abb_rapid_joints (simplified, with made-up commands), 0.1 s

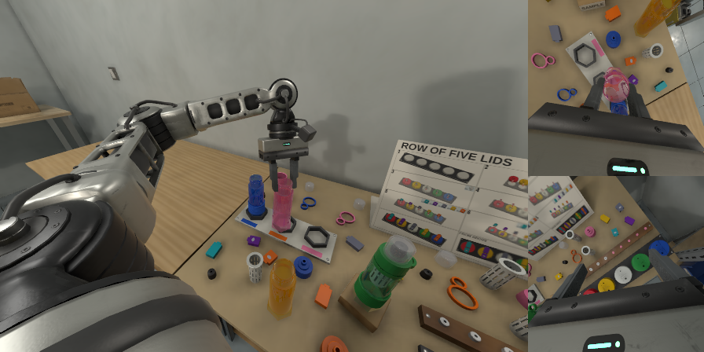R joints 127 73 -103 112 -94 87 47, 460 -359 1109, 49 -9 -86, -17 -99 0, 110. L joints 95 65 -83 102 -70 99 -79, 401 281 1011, -13 -23 -96, -87 49 0, 39. Torso joints 385. Base. Head 44 33. Camera 103 62 1278, 60 58 -55, 70 -71 0
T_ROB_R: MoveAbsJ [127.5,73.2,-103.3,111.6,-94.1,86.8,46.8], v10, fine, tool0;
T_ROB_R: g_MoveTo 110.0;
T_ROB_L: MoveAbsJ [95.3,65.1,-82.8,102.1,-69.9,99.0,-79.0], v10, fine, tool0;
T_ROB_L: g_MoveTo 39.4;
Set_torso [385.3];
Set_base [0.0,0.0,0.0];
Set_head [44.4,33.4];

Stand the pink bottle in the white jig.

T_ROB_R: MoveAbsJ [127.5,73.2,-103.3,111.6,-94.0,86.8,46.8], v10, fine, tool0;
T_ROB_L: MoveAbsJ [95.2,57.6,-83.1,98.7,-72.9,92.6,-57.4], v400, fine, tool0;
T_ROB_L: g_MoveTo 29.4;
